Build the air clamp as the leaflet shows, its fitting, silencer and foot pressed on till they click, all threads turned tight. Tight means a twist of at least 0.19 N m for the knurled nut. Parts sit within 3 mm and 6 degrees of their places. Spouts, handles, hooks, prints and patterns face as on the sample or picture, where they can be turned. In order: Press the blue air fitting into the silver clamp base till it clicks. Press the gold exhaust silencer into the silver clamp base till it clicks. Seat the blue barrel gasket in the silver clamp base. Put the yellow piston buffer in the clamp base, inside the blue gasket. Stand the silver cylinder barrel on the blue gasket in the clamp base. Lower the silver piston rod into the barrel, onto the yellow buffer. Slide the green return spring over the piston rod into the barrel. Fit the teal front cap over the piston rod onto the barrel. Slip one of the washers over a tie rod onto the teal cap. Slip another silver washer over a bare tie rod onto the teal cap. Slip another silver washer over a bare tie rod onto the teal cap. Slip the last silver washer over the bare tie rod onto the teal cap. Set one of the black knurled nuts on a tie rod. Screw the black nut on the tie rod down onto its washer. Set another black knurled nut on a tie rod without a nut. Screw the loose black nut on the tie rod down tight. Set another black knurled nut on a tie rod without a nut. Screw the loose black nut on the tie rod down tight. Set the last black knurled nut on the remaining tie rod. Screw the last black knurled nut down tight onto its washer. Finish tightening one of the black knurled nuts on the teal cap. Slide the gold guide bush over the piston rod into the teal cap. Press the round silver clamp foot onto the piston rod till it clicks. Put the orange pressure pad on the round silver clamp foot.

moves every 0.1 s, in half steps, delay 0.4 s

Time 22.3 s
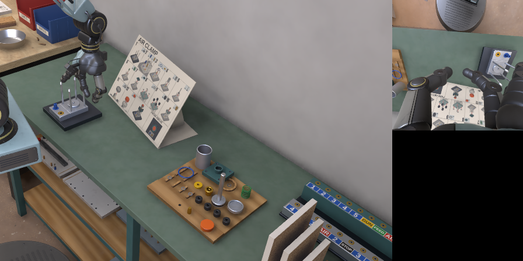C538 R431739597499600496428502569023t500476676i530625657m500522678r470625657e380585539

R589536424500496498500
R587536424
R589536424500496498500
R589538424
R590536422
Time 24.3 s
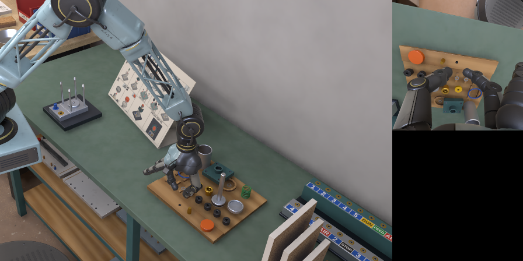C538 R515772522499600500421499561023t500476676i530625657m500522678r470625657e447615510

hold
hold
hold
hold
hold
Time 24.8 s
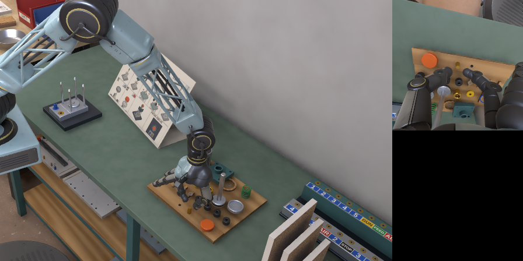C538 R522776515500600500420500560023t500476676i530625657m500522678r470624657e452620506

R504506499
R506508499
hold
hold
hold
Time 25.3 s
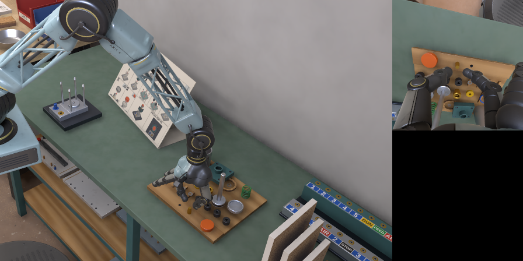C538 R522776516500600500420500560023t500476676i530625657m500522678r470624657e452620506

hold
R502512500
R502522500
R500534500
R500538500
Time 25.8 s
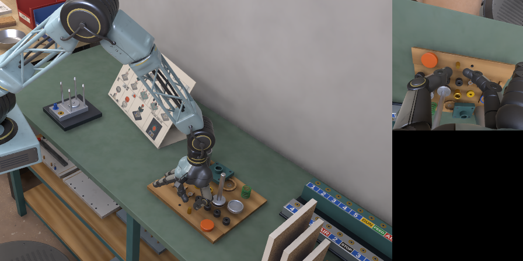C538 R522776516500600500420500560023t500476676i530625657m500522678r470624657e452620506

R500534498
R502524498
R502514500
R502506500
hold
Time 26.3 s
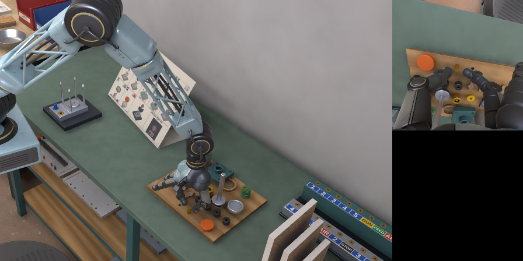C538 R522782516500600500420500560023t500476676i530625657m500522678r470624657e455623505

hold
hold
hold
R503502496
hold
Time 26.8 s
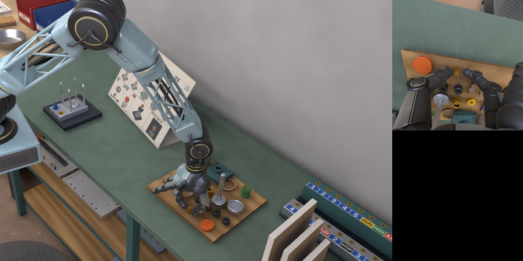C538 R522784516500600500420500560023t500476676i530625657m500522678r470624657e456625505

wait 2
R502506498t500503500m500496500
Rt500504500m500495500
Rt500504500m500495500
Rt500504500m500495500
R504504499t500504500m500495500
Rt500504500m500495500
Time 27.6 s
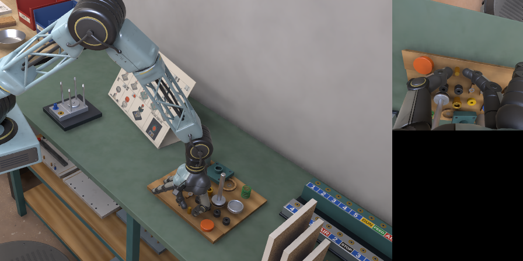C538 R522785516500600500420500560020t500477676i530625657m500521678r470624657e456625505

Rt500504501m500498500
R502502498t500507497i500498502m500487494r500498502
Rt500515493i500495505m500474487r500495505
R502498498t500522489i500493506m500465480r500493506
R500490500i500492507r500492507
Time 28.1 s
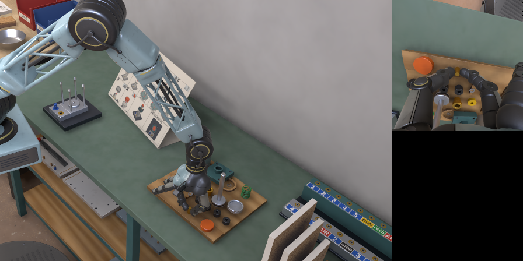C538 R522785516500600500420500560009t500482676i530625657m500515679r470624657e456625505

R495476505i500492506m500465481r500492506
R485464513500498500500i500492506r500492506
R467464530500496500500i500493505m500466481r500493505
R445472550500494502500
R427482565500492502500
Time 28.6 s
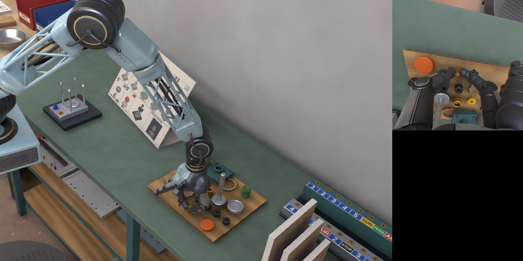C538 R522783516500600500420500560006t500484675i530617663m500513678r470617663e456624505

R420488571502492502500
R418492573502492502500
R419496575502492502500
R418498573500492502500
R416498570501492504500
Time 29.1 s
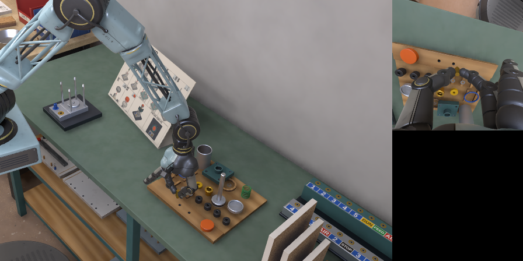C538 R509775527500600500417500556005t500484675i530606671m500513678r470606671e447615511

R416498572501492504500
R415498574502492502500
R413498576502492502500
R415496574502492502500e445468579
R416496572502490502500
